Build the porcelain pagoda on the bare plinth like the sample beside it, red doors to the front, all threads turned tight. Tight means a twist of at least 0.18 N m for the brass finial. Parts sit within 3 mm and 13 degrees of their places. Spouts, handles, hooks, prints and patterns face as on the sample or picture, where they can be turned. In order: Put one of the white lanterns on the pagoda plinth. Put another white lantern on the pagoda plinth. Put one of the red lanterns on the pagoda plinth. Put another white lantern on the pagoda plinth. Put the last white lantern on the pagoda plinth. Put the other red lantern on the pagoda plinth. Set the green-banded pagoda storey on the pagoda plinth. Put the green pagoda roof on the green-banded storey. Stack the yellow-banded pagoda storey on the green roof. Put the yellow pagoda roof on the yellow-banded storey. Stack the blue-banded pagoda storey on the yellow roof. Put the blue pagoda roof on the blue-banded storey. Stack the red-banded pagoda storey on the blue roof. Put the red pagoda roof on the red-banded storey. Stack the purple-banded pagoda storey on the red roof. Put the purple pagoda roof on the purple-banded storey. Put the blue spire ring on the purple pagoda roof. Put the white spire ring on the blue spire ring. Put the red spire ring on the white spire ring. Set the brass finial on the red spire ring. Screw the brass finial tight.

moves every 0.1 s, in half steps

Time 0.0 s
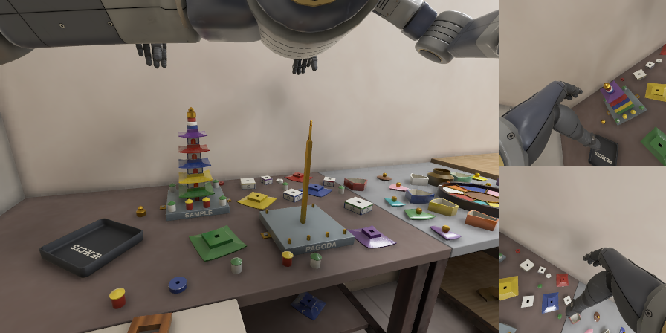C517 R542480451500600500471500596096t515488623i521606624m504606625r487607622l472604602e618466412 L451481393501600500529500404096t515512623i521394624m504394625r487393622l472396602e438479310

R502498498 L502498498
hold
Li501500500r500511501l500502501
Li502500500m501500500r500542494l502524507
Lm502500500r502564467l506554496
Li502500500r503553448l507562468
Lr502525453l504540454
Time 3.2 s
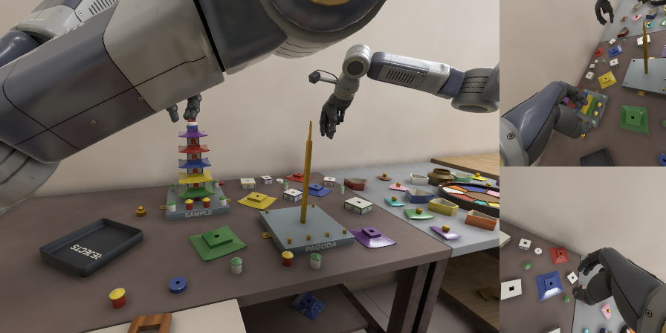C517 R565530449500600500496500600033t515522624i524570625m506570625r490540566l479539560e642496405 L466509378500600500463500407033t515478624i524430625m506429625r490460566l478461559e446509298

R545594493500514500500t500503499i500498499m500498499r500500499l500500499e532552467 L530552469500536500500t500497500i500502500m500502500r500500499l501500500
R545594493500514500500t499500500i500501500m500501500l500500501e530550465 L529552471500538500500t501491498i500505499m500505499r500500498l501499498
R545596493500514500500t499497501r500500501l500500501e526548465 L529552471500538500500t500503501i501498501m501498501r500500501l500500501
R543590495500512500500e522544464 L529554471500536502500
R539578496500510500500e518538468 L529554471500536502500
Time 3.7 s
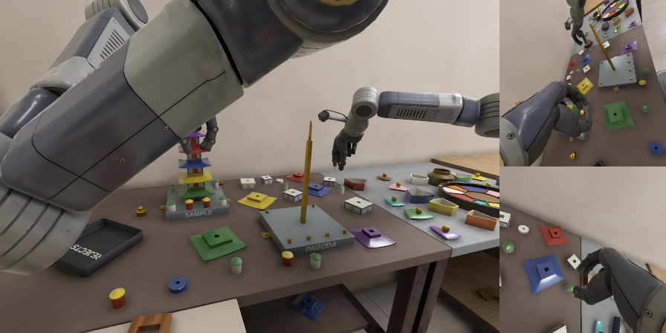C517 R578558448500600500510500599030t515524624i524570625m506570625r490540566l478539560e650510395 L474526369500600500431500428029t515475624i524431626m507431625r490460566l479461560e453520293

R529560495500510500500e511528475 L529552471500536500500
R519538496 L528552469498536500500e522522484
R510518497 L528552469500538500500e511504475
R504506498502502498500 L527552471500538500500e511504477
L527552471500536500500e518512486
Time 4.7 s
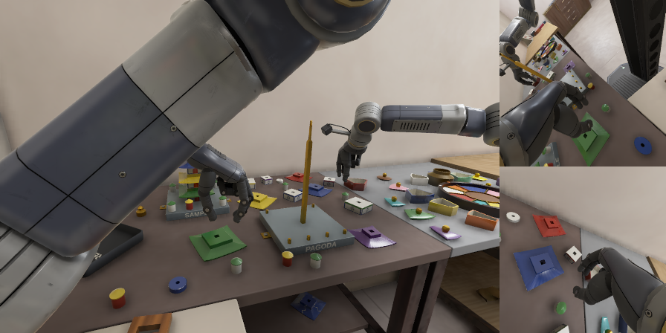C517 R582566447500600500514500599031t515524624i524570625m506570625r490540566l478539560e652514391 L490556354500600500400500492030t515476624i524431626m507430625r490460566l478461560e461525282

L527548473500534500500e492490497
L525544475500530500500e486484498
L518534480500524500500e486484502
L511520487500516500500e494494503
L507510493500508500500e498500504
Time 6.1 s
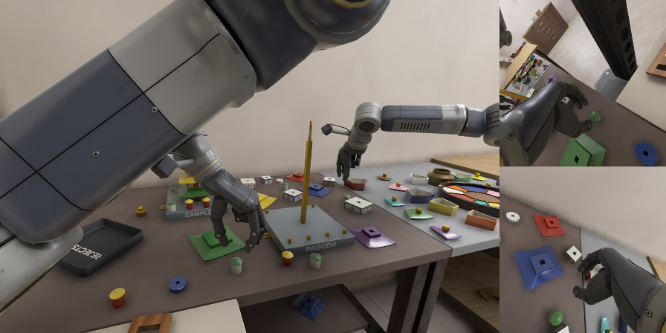C517 R582566447500600500514500599031t515524624i524570625m506570625r490540566l478539560e652514391 L495566348500600500401500514030t515476624i524431626m507430625r490460566l478461560e458522282

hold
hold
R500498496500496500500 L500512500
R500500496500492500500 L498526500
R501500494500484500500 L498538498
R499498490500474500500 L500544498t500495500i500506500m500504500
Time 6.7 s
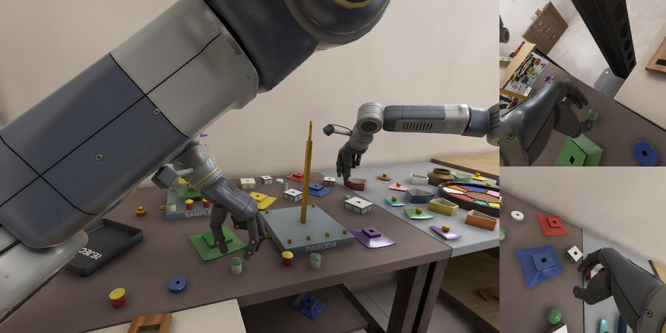C517 R582566447500600500507500600031t515524624i524570625m506570625r490540566l478539560e654514390 L495571349500600500401500515030t515476624i524431626m507430625r490460566l478461560e459523281

R499498488500468500500 L500540498t500494500i500507500m500505500
R499500488500466500500e527482489 L500528498i500507500m500505500
R499500488500464500500e529478489 L500514498t500495500i499507499m500505500
R499498488500464502500e528480487 Lt500496500i500507500m500505500
R500498486500464502500e525480489 Lt500496500i500506500m500505500
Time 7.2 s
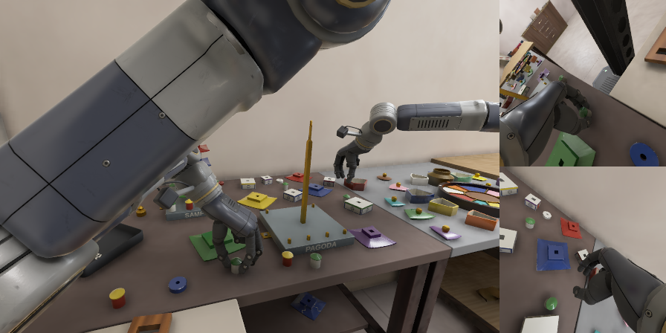C517 R581566444500600500475500597031t515524624i524570625m506570625r490540566l478539560e661509387 L495578349500600500401500514015t515469625i524440626m507438625r490460566l478461560e461524281

R499498488500464500500e523476492 Lt500501500i500500499m500505500
R499500488500464500500e519474496 Lt500495498i499503498m499502499
R499500488500464500500e518470498 Lt501486495i498507497m499505497r500499498l500499498
R499500488500464500500e516468500 Lt502478493i498510497m499507496r500500497l501500497
R499498488500464500500e512466503 Lt502484495i498508498m500506497l501499497
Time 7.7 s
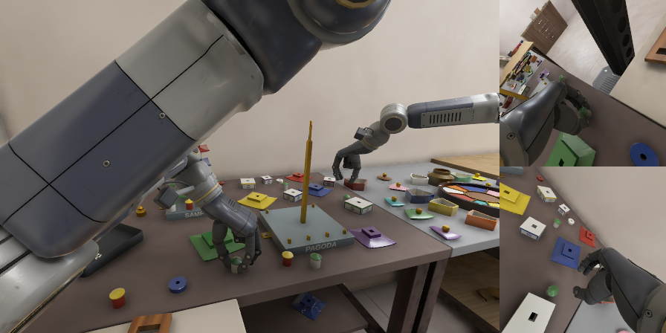C517 R581566441500600500446500584031t515524624i524570625m506570625r490540566l478539560e666502385 L495578349500600500401500514012t515468624i524442625m506440625r490459565l478461559e461524281

R499500488500464500500e511464505 Lr500500497l501499497
R499500488500464502500e507464507 Li498509497m500507497r500500497
R500498486500464502500 Lt501485495l500500498
R499498488500464500500 Lt501484495r500500497l500500498
R499500488500464500500 Ll500500498
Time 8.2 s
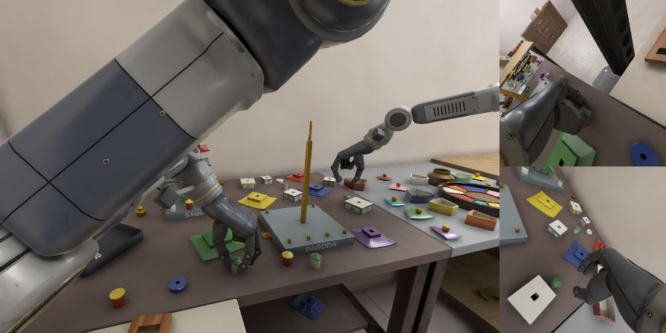C517 R581566437500600500419500558031t515524624i524570625m506570625r490540566l478539560e668493387 L495578349500600500401500514012t515467624i524442626m506439625r490460561l479460555e461524281

R497500488500464500500 Lt502483495i498510497m500508497r500499497l500499498
R497498488500464500500 Lr500499497l500499498
R498498486500464500500 Lt502482494l500499498
R500500486500464500500e494514503 Li498510496m499508496r500499498
R499500488500464500500 Lm499509496
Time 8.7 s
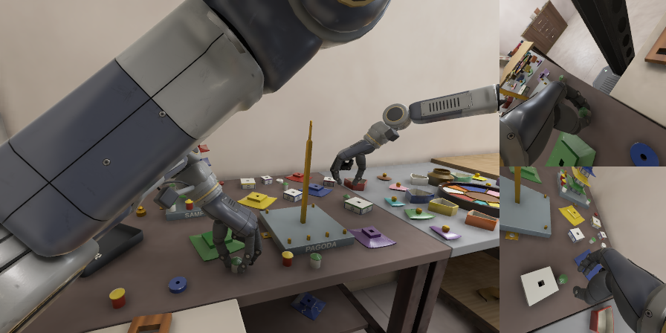C517 R580566434500600500404500527031t515524624i524570625m506570625r490540566l478539560e667495387 L495578349500600500401500514011t515467624i523442626m507439625r490459557l478459551e461524281

R497498488500462500500 Lt502481494r500498499
R498498486500462500500
R500500486500464500500 Lt503480493i498510496
R499500488500464500500e485506512 Li498511496
R499498488500464500500e482502516 Lm500509496
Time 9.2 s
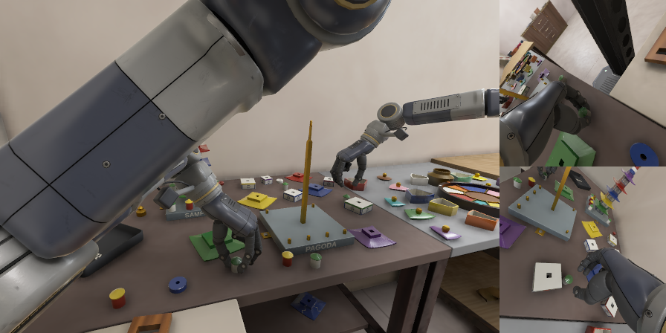C517 R580566431500600500400500496031t515524624i524570625m506570625r490540566l478539560e664499389 L495578349500600500401500514011t515467624i523442626m506440625r490457556l478459551e461524281

R499500488500464500500e482502516 Lt503479493
R499500488500468500500
R499498490500474500500
R499500492500480500500
R500500496500488500500
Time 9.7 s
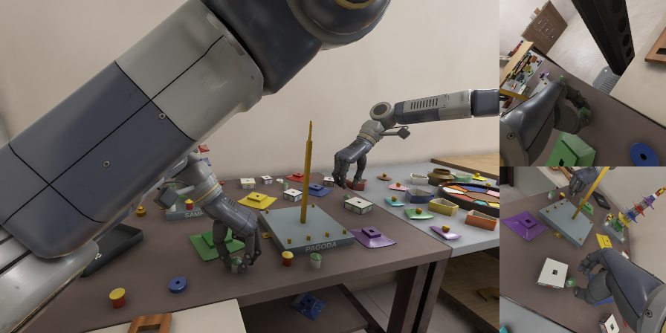C517 R579566429500600500406500467031t515524624i524570625m506570625r490540566l478539560e660500393 L495578349500600500401500514011t515467624i523442626m507440625r490457556l478459551e461524281

hold
hold
R500510498500500498500 L500490500
R500524498 L500476500
R500538498 L500456504500498500500
